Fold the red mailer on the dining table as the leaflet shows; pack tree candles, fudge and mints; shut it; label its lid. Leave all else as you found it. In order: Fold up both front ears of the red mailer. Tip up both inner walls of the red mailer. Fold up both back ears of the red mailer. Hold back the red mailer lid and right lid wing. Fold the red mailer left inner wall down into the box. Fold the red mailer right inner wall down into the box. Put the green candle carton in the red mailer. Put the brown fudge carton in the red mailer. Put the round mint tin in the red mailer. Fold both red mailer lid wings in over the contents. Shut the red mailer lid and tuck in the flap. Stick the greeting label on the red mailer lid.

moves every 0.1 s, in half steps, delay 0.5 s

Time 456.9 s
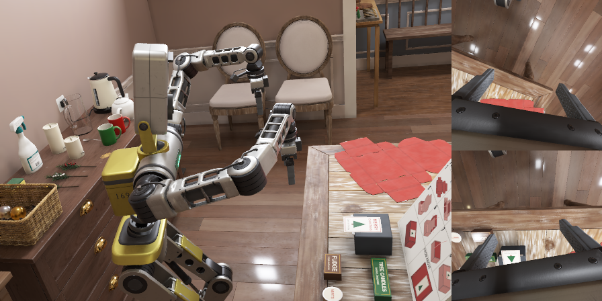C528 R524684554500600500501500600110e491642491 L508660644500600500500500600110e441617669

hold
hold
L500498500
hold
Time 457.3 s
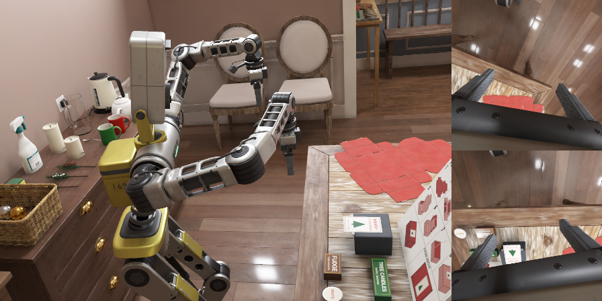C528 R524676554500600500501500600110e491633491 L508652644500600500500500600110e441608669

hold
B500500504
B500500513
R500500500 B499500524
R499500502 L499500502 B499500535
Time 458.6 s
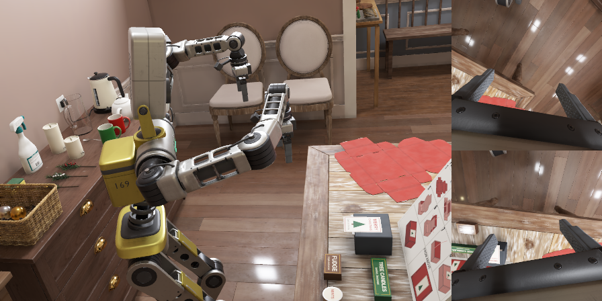C528 R522675575500600500484500599110e500632504 L491652660500600500483500599110e423606673

B499499575
B499499573
B498500569
B498500563
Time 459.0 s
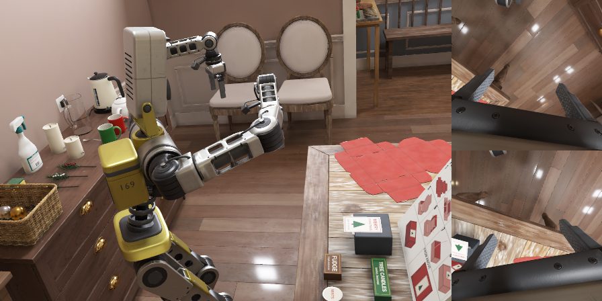C528 R514675600500600500462500592110e508631526 L465652676500600500462500592110e397606674

R500498500 B499500556
B499500548
L503500499 B499500538
R501500498 B499500528
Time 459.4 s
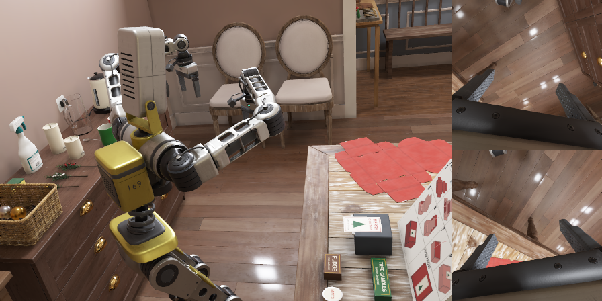C528 R501675623500600500442500581110e512632550 L435652686500600500441500581110e369606668

B500500518
L503500499 B501500508
R501500498 B504500501
B511500499
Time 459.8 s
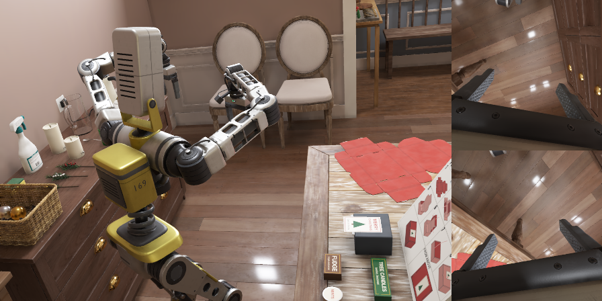C528 R488675637500600500429500571110e511631568 L413652688500600500429500570110e349606659

L502500501 B521500500
B531500501
B539500500
B546500500
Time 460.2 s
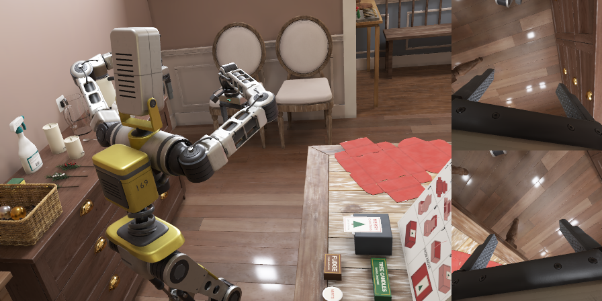C528 R484675641500600500426500567110e510631575 L407652689500600500426500567110e343606656

B552500500
B558500500
B562500500
B565500501
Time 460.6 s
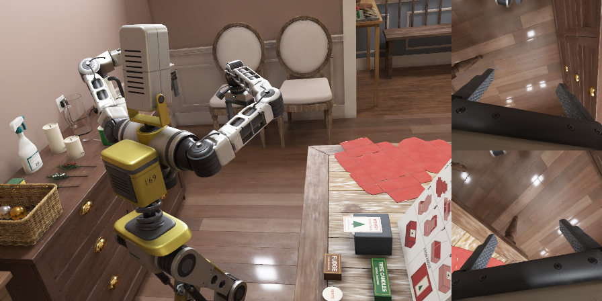C528 R491675649500600500426500567110e516631581 L414652696500600500426500567110e349606662

B567500501
B567500500
B567500500
R500500500 B565500500
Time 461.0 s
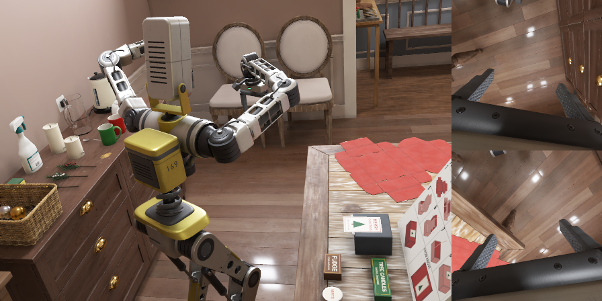C528 R508675666500600500426500567110e531631597 L430652714500600500426500567110e364606679

B562500500
B557500500
B552500500
B545500500
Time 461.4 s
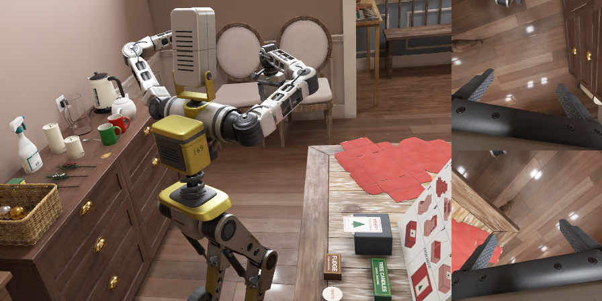C528 R528675689500600500426500567110e551631620 L450652737500600500426500567110e384606701

B538500501
B530500501
B522500500
B513500499
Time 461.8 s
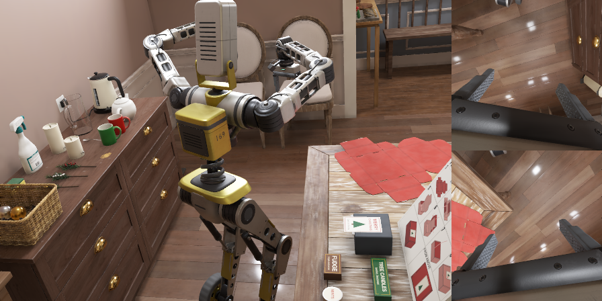C528 R546675709500600500426500567110e570632640 L468652757500600500426500567110e403606721

hold
B500500494
B499500485
B500500475
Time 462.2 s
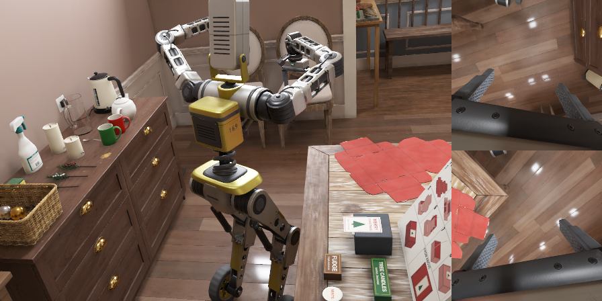C528 R556675721500600500426500567110e581632653 L479652768500600500426500567110e414606734

L503500499 B500500467
R501500498 B500500459
R501500498 B500500451
L503500499 B501500443
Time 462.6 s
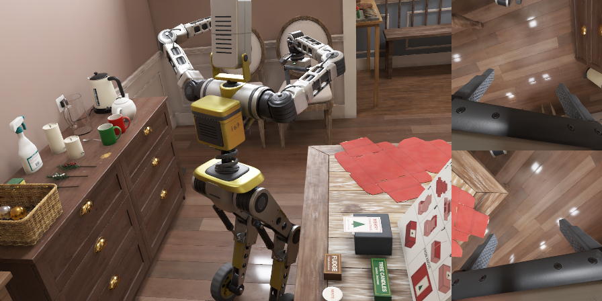C528 R558675721500600500427500568110e584632655 L482652770500600500427500568110e417606737

B501500437
R501500498 B500500432
B499500428
B500500424
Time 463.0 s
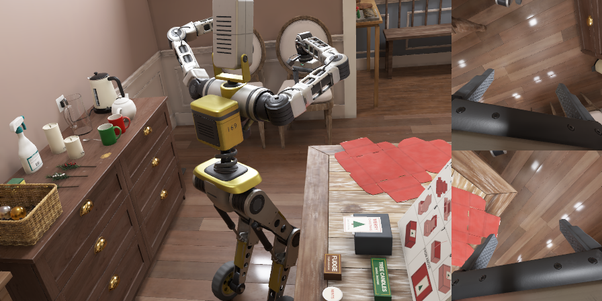C528 R567675711500600500435500576110e585632644 L497652768500600500434500576110e427606743

B500500422
L502500501 B500500421
B500500421
B500500421
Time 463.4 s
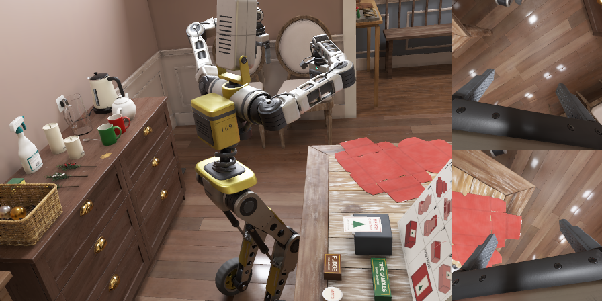C528 R581675692500600500451500587110e585632624 L523652762500600500451500587110e449606750

B500500424
B500500427
B500500431
B500500437
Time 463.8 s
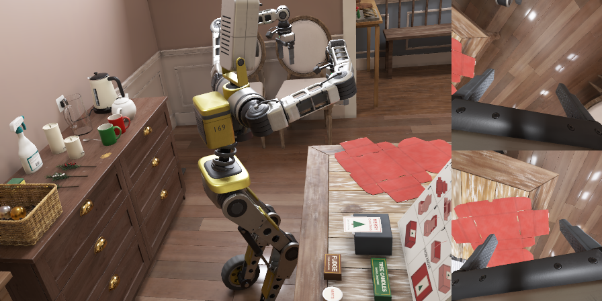C528 R591675666500600500474500596110e579632599 L552652748500600500473500596110e477606754

B500500443
B500500450
B500500457
L499500502 B500500466
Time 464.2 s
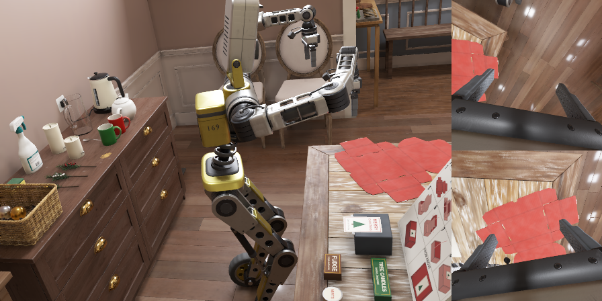C528 R595675639500600500497500600110e567632576 L576652728500600500497500600110e505606751

R501500503 B500500474
B500500483
R501500503 L499500502
hold
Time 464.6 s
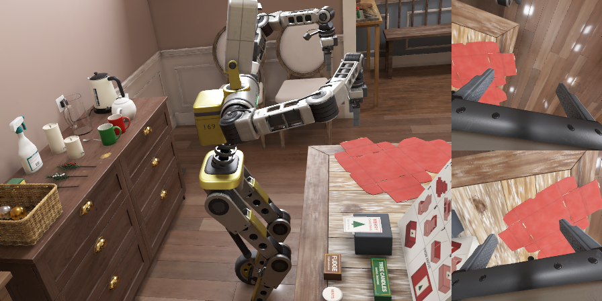C528 R594675619500600500514500599110e555632561 L590652710500600500514500599110e525606744

hold
hold
L500500500
hold
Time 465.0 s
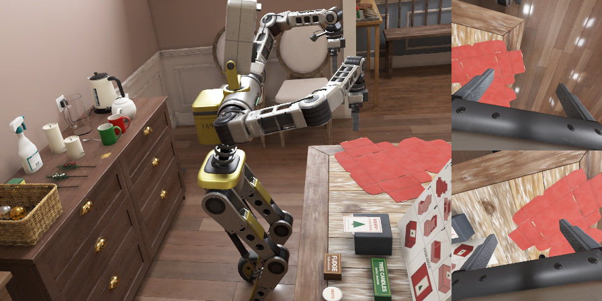C528 R592675611500600500521500598110e548632555 L595652702500600500521500598110e534606740

hold
hold
L499500504500498500500
L498502513500494500500
L498504525499492497500
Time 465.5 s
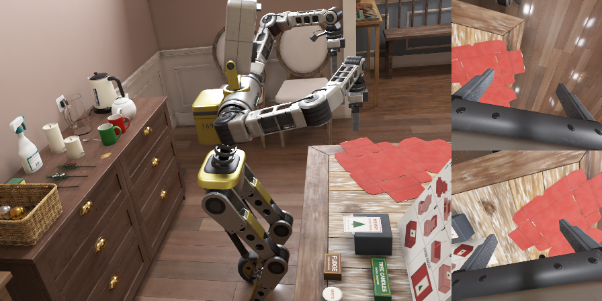C528 R592675612500600500521500598110e548632556 L594652702500600500520500598110e534606741

L495508533499488497500e482508517
L494512542498484499500e476508518
L491514549498480499500e473514523
L488520554498478499500e471522529
L485528555498476499500e469530532
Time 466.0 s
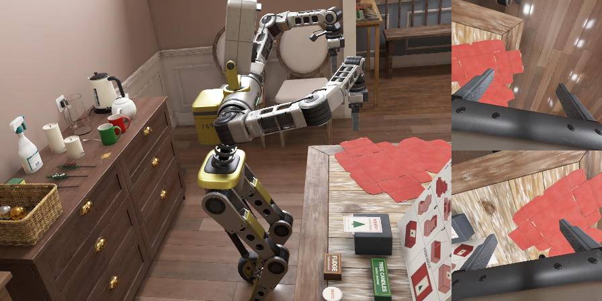C528 R592675611500600500521500598110e548632556 L594652704501600500518500598110e533606741

L484536554496474499500e469536532
L483544551494474501500e469542532
L482550546493476503500e472548532
L481558536492478502500e476554530
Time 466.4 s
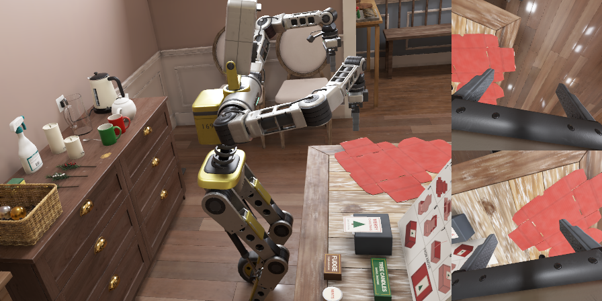C528 R592675611500600500521500598110e548632556 L593655714502600499504501600110e528609746

L483566522491478503500
L487572506489480505500
L490574489488484507500e499566516
L494572472488486507500e508574513
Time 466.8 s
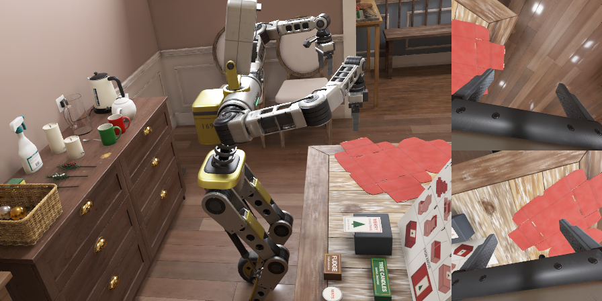C528 R592675611500600500521500598110e548632556 L589663726503600495485505599110e521617753

L500570457488490507500e516574508
L502566442489494505500e529562500
L505560431491498506500e532560495
Re498498499 L506550422494500506500e542554487
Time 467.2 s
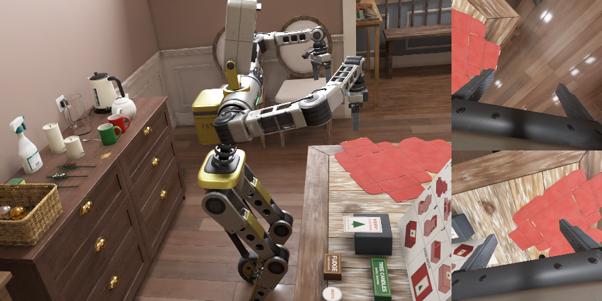C528 R592675612500600500521500598110e548631556 L586678729501599487469512594110e517630759

L507542416496504502500e547544483
L509534410498508499500e554538476
L507528413500508500500e553528475
L504520421503508499500e551516474
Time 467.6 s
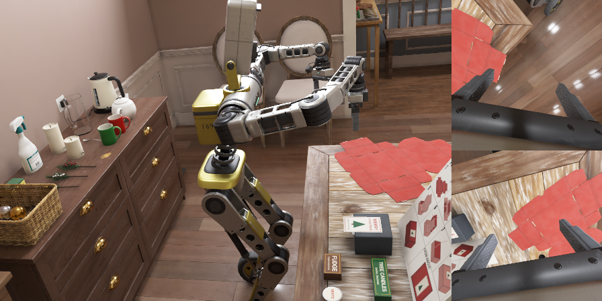C528 R592675611500600500521500598110e548632556 L586694718498598479462519591110e521645760

L503512426505510496500e549508472
L502508432506512494500e548500471
L501506441506510494500e542494473
L500504450506508494500e540488471
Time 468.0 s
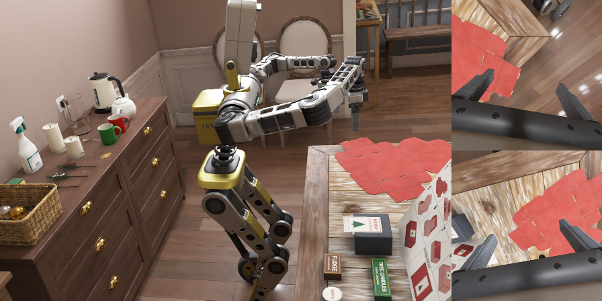C528 R592675611500600500521500598110e548631556 L587703700495597477466520592110e531656757

L498502456507508493500e536486474
L499500466507508493500e530488476
L499498473506506494500e522490481
L499498480505504496500e517492485
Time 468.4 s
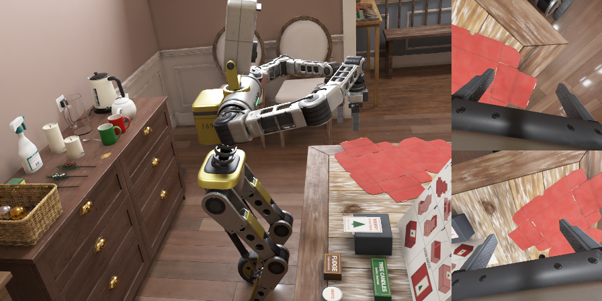C528 R592675611500600500521500598110e548631556 L588705684496598481473517595110e543658750

L499500487504504498500e513496487
L500500493e508498491
L499500497501500498500e502498497
Le501498498
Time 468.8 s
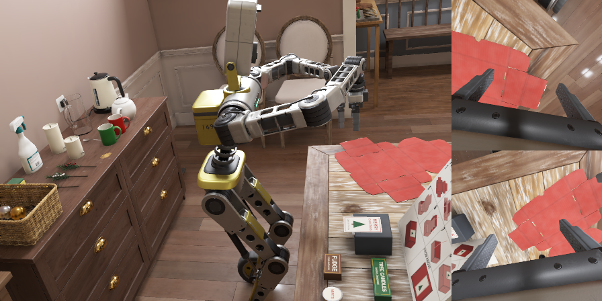C528 R592675611500600500521500598110e548632556 L588706675500599487480513597110e551656745

hold
hold
hold
hold
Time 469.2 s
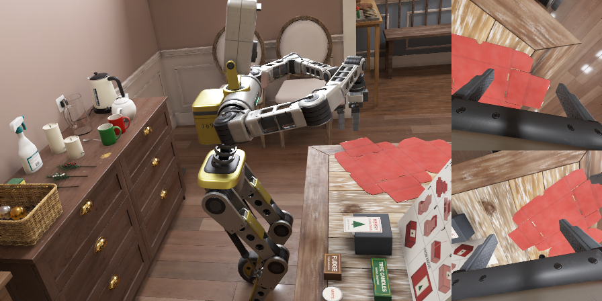C528 R592675611500600500521500598110e548631556 L588705672501599490482510598110e554654742

hold
R499502504502500501500
R497502512506502502500
R495502523512506503500
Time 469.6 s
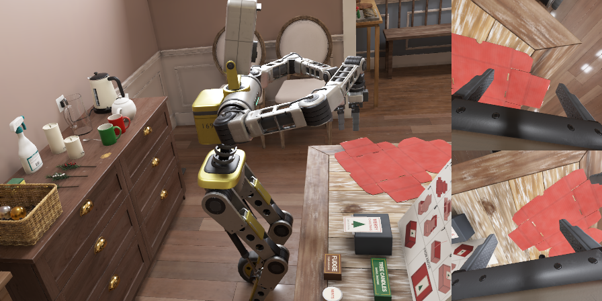C528 R592675611500600500521500598110e548631556 L588705672502599490482510598110e554654742

R491504532520508506500e499504494
R486504543526510508500e499502494
R485498552532514509500e498506492
R483494563537518513500e498512489
R481486569543520519500e498512489
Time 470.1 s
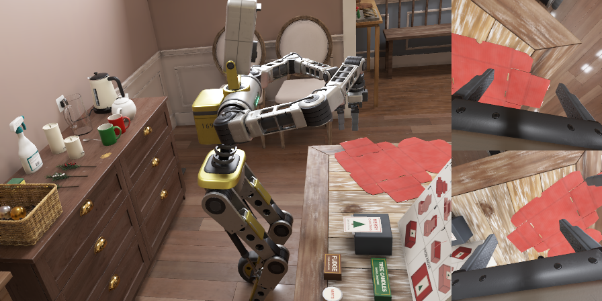C528 R592675613499600503522497598110e548632556 L588705672502599490482510598110e554654742

R479478575547524524500e498512489
R482466579549530527500e499516490
R485452581553536532500e497518486
R491438576557540540500e499518487
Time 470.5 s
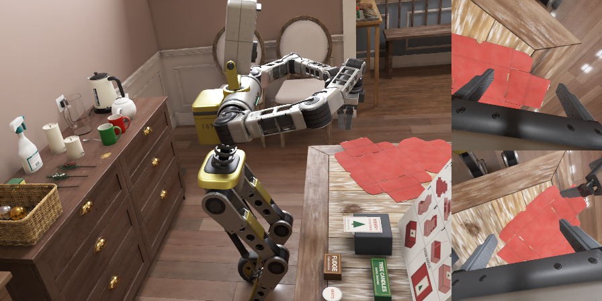C528 R589676624494597525532478592110e548633554 L588706672502599490482510598110e554654742

R501426568559542548500e497518486
R514416559559544556500e498518489
R528410545559548563500e497524486
R546410528559552570500e493522481
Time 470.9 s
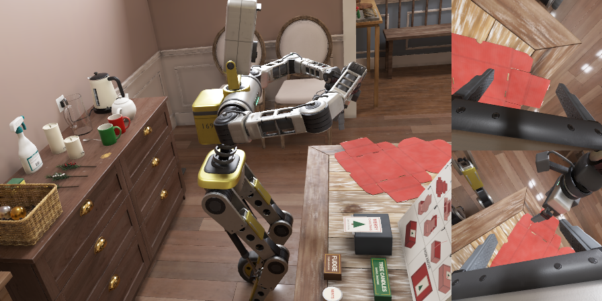C528 R585671639486583555552459575110e548636553 L588705672502599490482510598110e554654742

R564416508559552577500e495524485
R580430488558552583500e494524484
R592446469556552589500e492520483
R599472455556552594500e494524487
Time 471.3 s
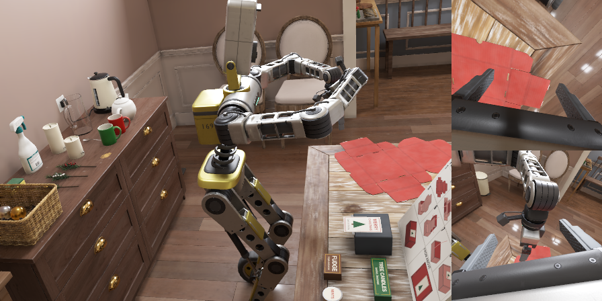C528 R586652655488540591589464527110e547639550 L588706672502599490482510598110e554654742

R601500444553552597500e494522487 Le500498500
R595526443549550600500
R582548451545546599500
R566560465541544598500
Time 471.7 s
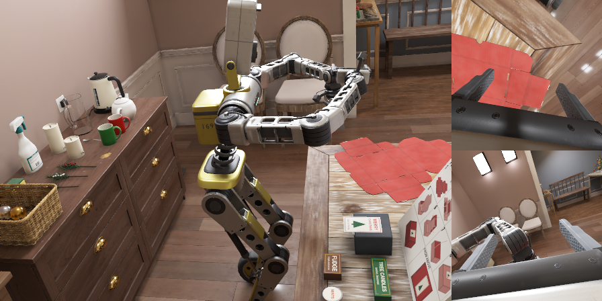C528 R601635656517498598596523484110e546644546 L588706672502599490482510598110e554654742

R546572480535542597500
R523578491529542594500
R501584496523542589500
R482590495517542588500e512476532
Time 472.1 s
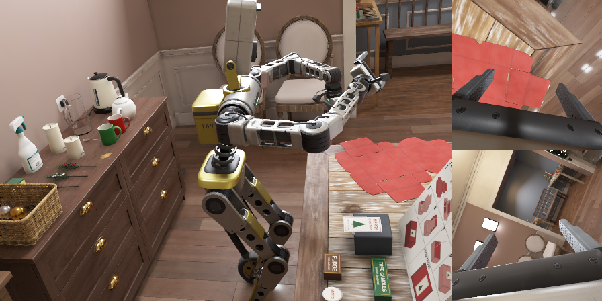C528 R622637644559492580542588478110e545648544 L588705672502599490482510598110e554654742

R468592484513544585500e510474528
R461592465511548581500e505480518
R462590441510556576500e503494509
R465588422509562573500e502508501
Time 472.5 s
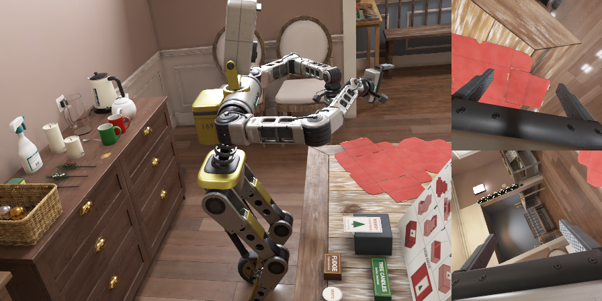C528 R630653640576526559467595501110e547645548 L588705672502599490482510598110e554654742

R465584408510568571500e498514492
R463578399509570566500
R461570403508568558500
R460560412506562552500
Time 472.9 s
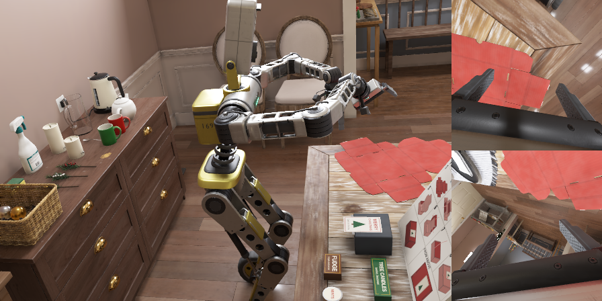C528 R623674634564567538423556530110e549641553 L588706672502599490482510598110e554654742

R461550422504554545500
R463542435502546537500
R466532446501540532500
R471524460500532526500
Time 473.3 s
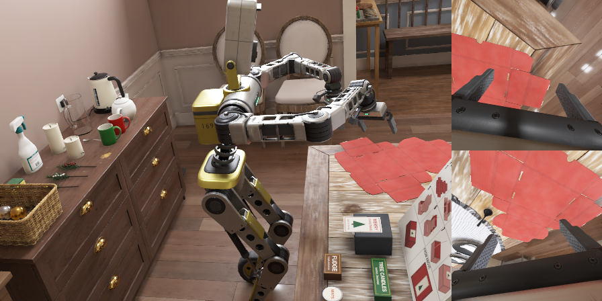C528 R615692614535592518432512573110e548643551 L588705672502599490482510598110e554654742

R478516471498522518500
R486510481500514512500
R494506491500506507500
hold
